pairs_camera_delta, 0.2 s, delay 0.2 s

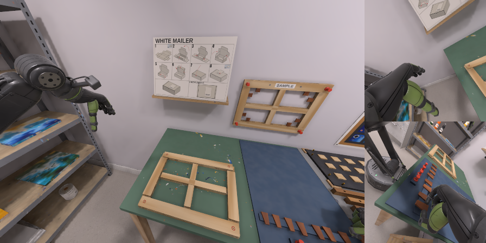R 608 397 413, -3 84 55, -97 -16 19, 9, tips 18 30 107, 18 63 108, 7 44 64, -10 41 58, -21 41 52. L -308 -8 478, 0 84 55, -5 55 -83, 96, tips 15 12 123, 21 -106 124, 4 -106 125, -13 -107 122, -28 -104 102. Base. Camera 589, 0 -84 -54

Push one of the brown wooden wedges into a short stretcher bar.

R: position x=-54 y=-40 z=+10 rotation rx=+0.0 ry=-9.6 rz=-6.1 grip=-9 thumb thumb_x=+0 thumb_y=+8 thumb_z=-4 index index_x=+2 index_y=-9 index_z=-5 middle middle_x=+0 middle_y=+1 middle_z=-1 ring ring_x=-1 ring_y=+1 ring_z=-1 little little_x=+0 little_y=+0 little_z=+0 | L: position x=+0 y=+0 z=-1 rotation rx=+0.0 ry=+0.0 rz=-0.1 | base forward=+0 left=+0 turn_left=+0.0
